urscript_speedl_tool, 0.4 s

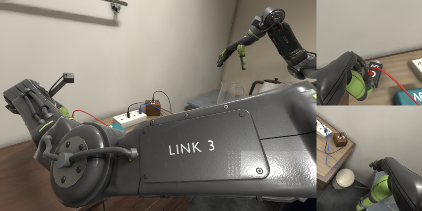R 351 64 707, 0 100 0, -67 0 74, 96, tips 15 -12 123, 21 106 124, 4 106 125, -13 107 122, -28 104 102. L -312 281 481, 32 86 40, 76 2 -65, 0, tips 18 -36 106, 19 -57 108, 6 -45 63, -10 -43 55, -22 -42 51. Base. Camera 378, 2 38 93, 100 -5 0

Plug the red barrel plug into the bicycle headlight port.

speedl(in_tool([0.000, 0.000, 0.000, 0.00, 0.00, 0.00]), a=5) # right
rq_move(0) # right
set_thumb([0.000, 0.000, 0.000]) # right
set_index([0.000, 0.000, 0.000]) # right
set_middle([0.000, 0.000, 0.000]) # right
set_ring([0.000, 0.000, 0.000]) # right
set_little([0.000, 0.000, 0.000]) # right
speedl(in_tool([0.019, -0.053, 0.031, 0.18, 0.42, -0.24]), a=5) # left
rq_move(255) # left
set_thumb([0.000, 0.000, 0.000]) # left
set_index([0.000, 0.000, 0.000]) # left
set_middle([0.000, 0.000, 0.000]) # left
set_ring([0.000, 0.000, 0.000]) # left
set_little([0.000, 0.000, 0.000]) # left
set_base([0.000, 0.000, 0.000])
